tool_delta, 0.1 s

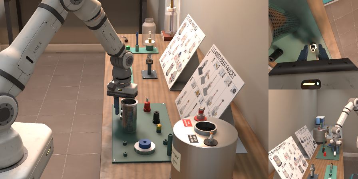R -41 718 1403, 0 100 0, -94 0 33, 34. Camera 1556, 0 40 91, 100 -1 0

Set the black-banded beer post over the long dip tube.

R500500500500500500475
